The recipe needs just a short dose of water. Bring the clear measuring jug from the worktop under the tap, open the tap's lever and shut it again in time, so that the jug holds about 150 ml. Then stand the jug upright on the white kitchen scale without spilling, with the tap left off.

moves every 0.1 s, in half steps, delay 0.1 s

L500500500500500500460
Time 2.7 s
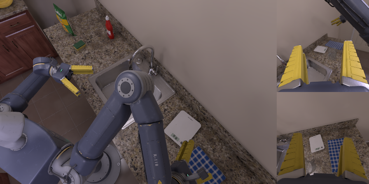C562 R565671272569550552544528415110e502609318 L443660355594507467467500406110e350718421

L508508497503500503460
L518522492508502507460
L533536487514504514500
L543548483519506518500
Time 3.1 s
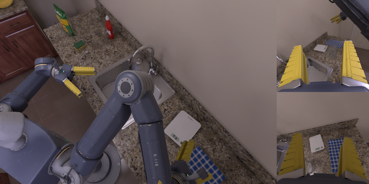C562 R565671272569550552544528415110e502609318 L446664353594512467466502406107e351717421

L552556478521508523460
L555562477524510527464
L555564475525510525500
L557564475525512525500
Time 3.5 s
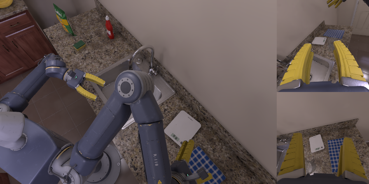C562 R565671272569550552544528415110e502609318 L456674349588530464460510409065e359709422

L557564475522514526500
L556564477522514526500
L556564477522514526500
L557564475520516525500
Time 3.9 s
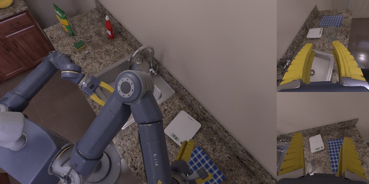C562 R565671272569549552544528415110e502609318 L470690344575555463447517417056e371700421

L557564475520518525500
L556564477520518525500
L555562477518518525500
L555562475516518524500
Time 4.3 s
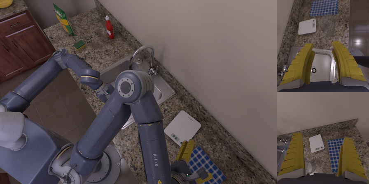C562 R565671272569549552544528415110e502609318 L482705338558573463433517428056e386691416

L557562475516520524500
L556562477514520525500
L552558478513520522500
L547552480512518520500
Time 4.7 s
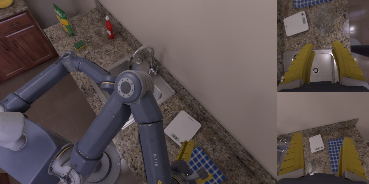C562 R565671272569549552544528415110e502609318 L493717334540584464421511439056e402685406

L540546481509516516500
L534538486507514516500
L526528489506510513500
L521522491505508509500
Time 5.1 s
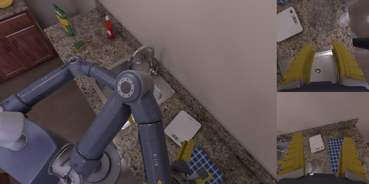C562 R565671272569549552544528415110e502609318 L502727330523591466413503450056e415682394

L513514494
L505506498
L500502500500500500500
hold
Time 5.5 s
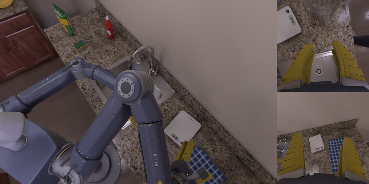C562 R565671272569549552544528415110e502609318 L505730329517593467411500454056e420681390

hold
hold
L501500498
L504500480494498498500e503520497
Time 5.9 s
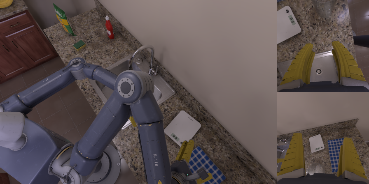C562 R565671272569549552544528415110e502609318 L505730329517593467411500454056e420681390

L506502459490496494500
L509504441486494492500
L510504431484492491500
L510502431484492491500
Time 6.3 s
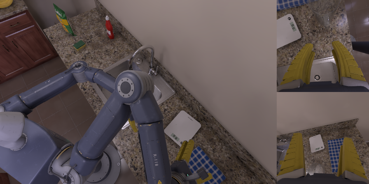C562 R565671272569549552544528415110e502609318 L507731319522589460413500451056e421687389

L509502441487494490500
L506502453488496493500
L506502464490496494500
L503502477
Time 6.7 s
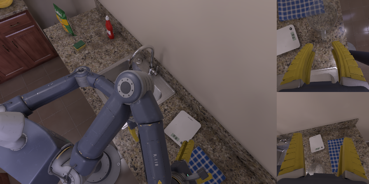C562 R565671272569550552544528415110e502609318 L509731307529583453415500447056e423695385

hold
hold
hold
L503516497
L506532491
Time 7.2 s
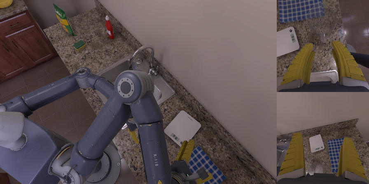C562 R565671272569549552544528415110e502609318 L509732305531582452416500446056e423697385

L508544486
L509550484e504540484
L506548485
L505540487500502500500
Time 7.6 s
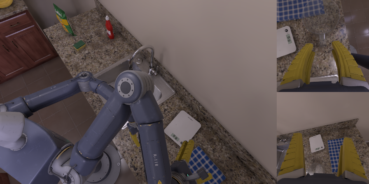C562 R565671272569549552544528415110e502609318 L511742302530582452415500447056e424703382

L506532491
L505524493
L502514494
hold
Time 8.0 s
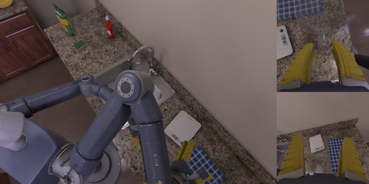C562 R565671272569550552544528415110e502609318 L512748300530582451415500447056e425708379

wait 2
L499500502500500500460
L499502502500500500460
L500502500500500500460
hold
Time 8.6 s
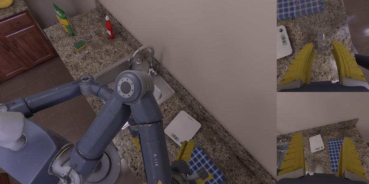C562 R565671272569549552544528415110e502609318 L512748300530582451415500447054e424708379

L500500500500500500460
L500500500500500500462
hold
L500500500
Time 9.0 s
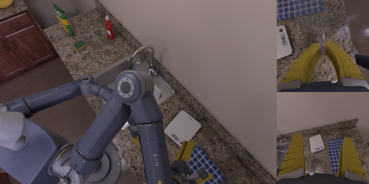C562 R565671272569549552544528415110e502609318 L512748300530582451415500447007e424708379

hold
hold
hold
L500478500
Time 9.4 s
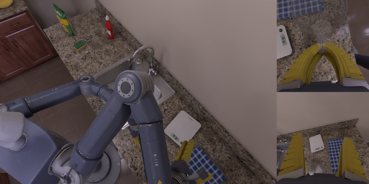C562 R565671272569550552544528415110e502609318 L512749300530582452415500447000e425708379

L500456500
L500450500
L500454500498500499500
L500472500
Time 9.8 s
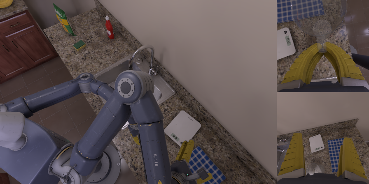C562 R565671272569549552544528415110e502609318 L512741300530582452415500447000e425703380

hold
hold
hold
L490498513500490500500
L481498527500480500500
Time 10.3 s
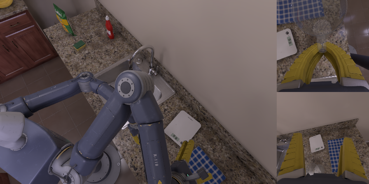C562 R565671272569549552544528415110e502609318 L512738300530582452415500447000e426701380

L468498541500470500500
L462500547501464503500
L459498555503458503500e461500545
L458498556502456505500
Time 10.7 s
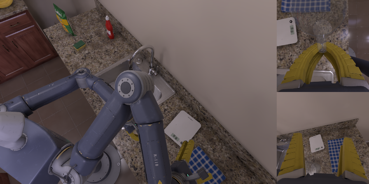C562 R565671272569550552544528415110e502608318 L506738308539583460428500430000e419701389

L460500557500454504500
L461500555502452505500
L463500554502452505500
L468500554502452505500
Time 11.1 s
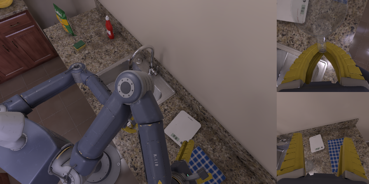C562 R565671272569550553544528415110e502608318 L498738319547585474453499412000e411700397

L472500553502452505500
L475500552500452504500
L478500549500452504500
L480500550500452506500e497466507
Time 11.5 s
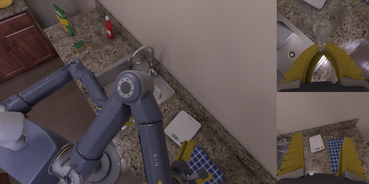C562 R565671272569549552544528415110e502608318 L491738330549587493488499401000e407696401

L484500550500452506500e500454504
L488498551500452504500e501446503
L492500553500452504500e502448501
L494500553499452502500e503448499
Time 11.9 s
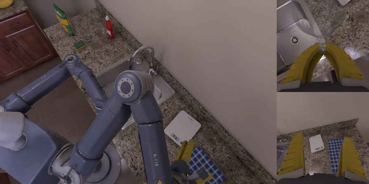C562 R565671272569549552544528415110e502608318 L486738343544589512529499404000e406688403

L497500555499452502500e503452497
L501498556500452500500e504464495
L505498558502452501500e507464492
L506498561502454501500e507466492
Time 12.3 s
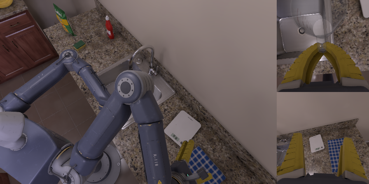C562 R565671272569549552544528415110e502609318 L486738355535590526562499421000e406678403

L508498566501454498500
L509506570501454498500
L499526577502460501500e496500505
L490546580502470501500e484504513
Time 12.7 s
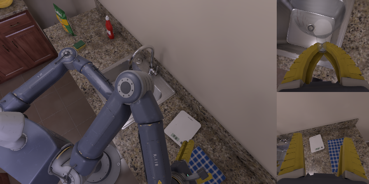C562 R565671272569549552544528415110e502609318 L487739369523590537585499448000e407675402

L478562577503484499500
L473570569
L471578562
L473580556e467534523
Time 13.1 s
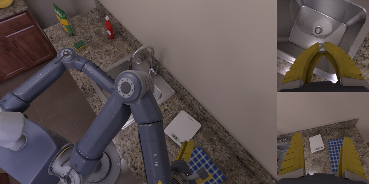C562 R565671272569549552544528415110e502608318 L483751386517590540592500460000e401680407

L480584544e480534513
L486584529e486548507
L492580514e496548499
L496572505e507530492
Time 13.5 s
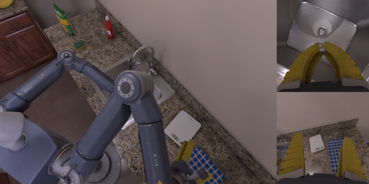C562 R565671272569549552544528415110e502608318 L479767395517590540592500460000e396690410

L500560500e511524489
L500550500e507528492
L500540500
L501532498
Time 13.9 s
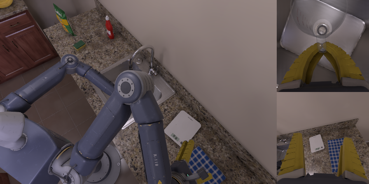C562 R565671272569550552544528415110e502609318 L478782396517590540592500460000e397696408

L501524498
L500518500
L499514502
L500510500
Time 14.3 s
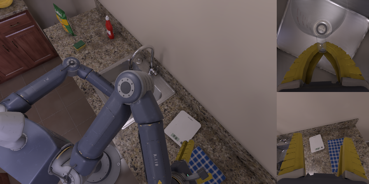C562 R565671272569550552544528415110e502609318 L478790396517590540592500460000e398701407

L500506500
hold
hold
hold
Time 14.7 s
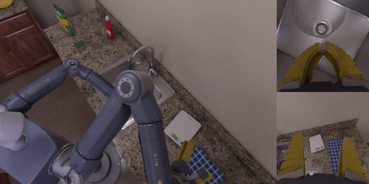C562 R565671272569550552544528415110e502609318 L478791396518590541592500460000e398702407

L498500499500500500540
L498500499500500500540
L500500500500500500540
L500500500500500500540
L500500500500500500528
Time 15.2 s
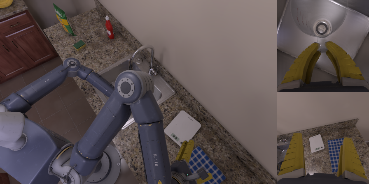C562 R565671272569549552544528415110e502609318 L478791396518590541592500460015e397702407

hold
hold
hold
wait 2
R500500500500500500460 L498480495
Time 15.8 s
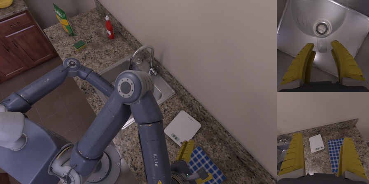C562 R565671272569549552544528415110e502609318 L478791396518590541592500460052e397702407

R500500500500500500460 L496458488
R500500500500500500460 L491436484
R501498498497502501500 L487424484
R508492490487508501460 L479412494
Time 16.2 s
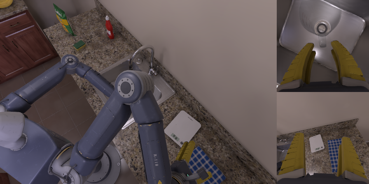C562 R565671272569550552544528415097e502609318 L477781394518590541592500460052e397696409

R517484483471514501460 L470406505
R527472485456520502470 L460408520
R531460493444524501500 L454414529
R531452514439526497500e483650618 L449424531500502500500
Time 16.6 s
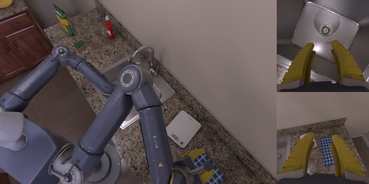C562 R568667269573559535536511407051e502621331 L471763395518589541592500460052e391681413

R530448533436526492500e477666607 L445432530
R524450548435524489500 L439440528500504500500
R520456562434522487500 L433448527501508503500
R515460571434522482500 L425452526501508503500e418454521
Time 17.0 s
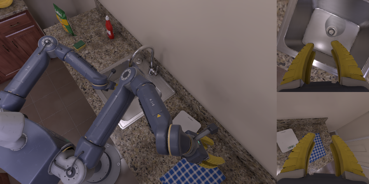C562 R574656277578561487516460409049e498654353 L457747402520589540590499457052e376669419

R509464575431524479500 L419452526500510500500e406456519
R502466576427524477500 L414454526500510500500
R496466574426522475500 L412454527500510500500
R493466572427520473500 L412454525500510500500
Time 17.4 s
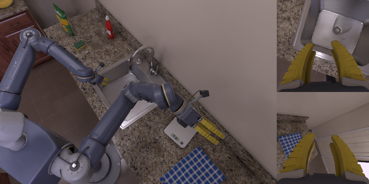C562 R575647293579532448494420440049e494695359 L439737407523589540587499450052e356660423

R489466575427520473500 L415454524502510501500
R485464580427520473500 L421456525502510501500
R484466584428520471500 L428462523499510502500
R482468588428518471500 L436468520499508502500e413482487
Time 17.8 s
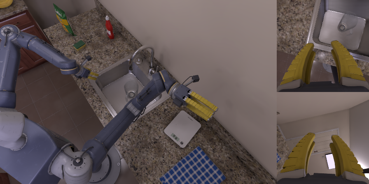C562 R572640309572484432471405491049e496726348 L421727412527588538583500444052e331655424

R484472593427520473500e549580405 L447472515500506500500e426484486
R486472595425524472500e558560403 L456476513500504500500
R487474596427524473500e563540402 L468482511502504501500
R486478595429526472500 L478488506
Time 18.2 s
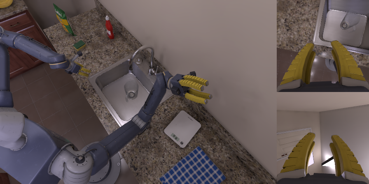C562 R569634327556442441457419539049e506743330 L411721415529588537580499440052e314652421

R485478591430528470500 L490494503
R487480587431528468500
R486484585431528464500
R480490582431528462500
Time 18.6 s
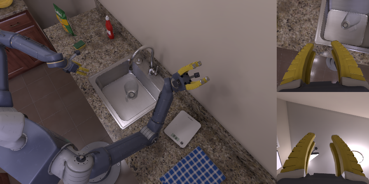C562 R565630349527407475457466583049e519745311 L408720416529588537579500439052e310651420

R476496581433528463500
R474506580432526464500
R473518578431524464500e568436385
R471530577431524464500
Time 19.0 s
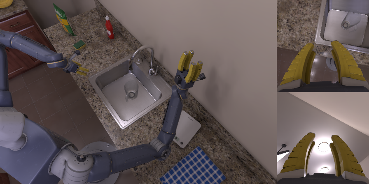C562 R560630367500402521473520594049e534738290 L408720416528588538579500439052e310651420

R470540574431526464500
R468552574428526465500
R466562568430528465500
R463568565432528466500
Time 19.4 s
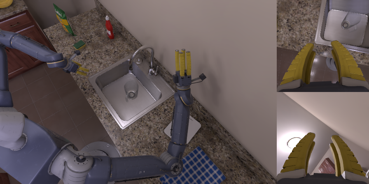C562 R554638382486422561496562578049e545723270 L408720416528588538579500439052e310651420

R460572562435528468500
R461572553438530467500
R462574547441530465500
R462576541443530464500e514408493
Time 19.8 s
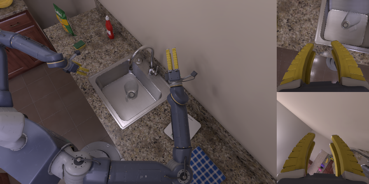C562 R546653396489462592528587540049e551705260 L408720416528588538580500439052e310651420

R461588538441528464500e509424516
R456600540436526461500e505432541
R460604540435524459500
R465610540434520461500
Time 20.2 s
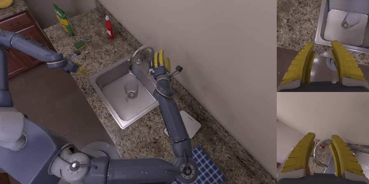C562 R537672405505504600555583494049e553689264 L408720416528588538580500439052e311651420

R472614538435516463500
R474614537436512466500
R478608534440506467500
R483600532444504469500
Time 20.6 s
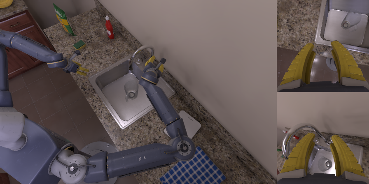C562 R530700414525549584574547451049e551682283 L408720416528588538580500439052e311651420

R489586528451502472500
R491574522458500475500
R495558517466500478500
R497544514473500483500
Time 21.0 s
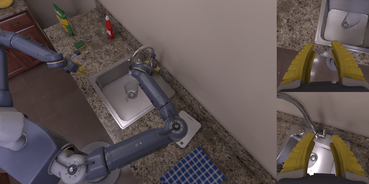C562 R528718419538567564580511441049e545678303 L408720416528588538580500439052e311651420

R497526507485500490500
R499510502
R500502500498502499500
hold
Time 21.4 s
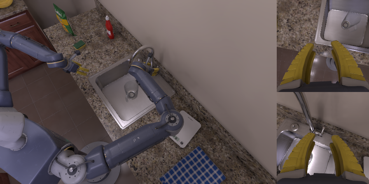C562 R527723421542570557580500440049e542678310 L408720416528588538580500439052e310651420

R499498502500500500500
R502500501
R511514511
R518532525
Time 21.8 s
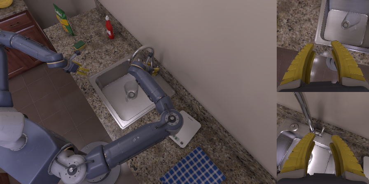C562 R527723421543571557580500440049e541677311 L408720416528588538579500439052e310651420

R529546535
R533552541
R532552539
R527546535
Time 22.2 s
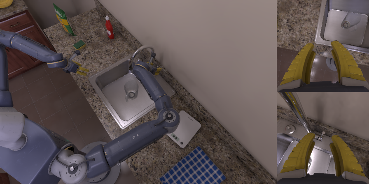C562 R533732428543571556580500440049e539683315 L408720416528588538580500439052e310651420

R521534528
R518526520
R511514511
hold
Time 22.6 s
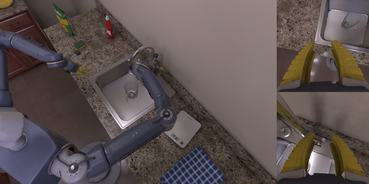C562 R538740434543571556580500440049e537688319 L408720416528588538580500439052e310651420

hold
R500500500500500500460
R500500500500500500460
R500500500500500500460
R500500500500500500460
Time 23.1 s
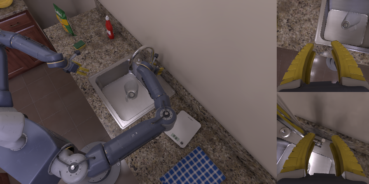C562 R538740435543571557580500440048e537689319 L408720416528588538579500439052e310651420

R500500500500500500465
hold
hold
R500500500
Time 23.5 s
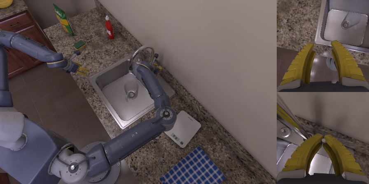C562 R538740435543571557580500440001e537689319 L408720416528588538580500439052e310651420

hold
hold
R492500493503500493500e501496496
R484500487507500488500
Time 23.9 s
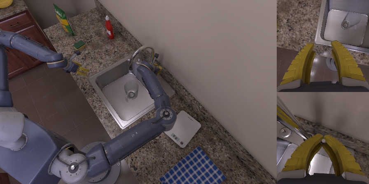C562 R538740435542571557580501440000e537689319 L408720416528588538580500439052e310651420

R479502483510500485500
R477504482510500485500
R480506486507500488500
R485506490506498491500
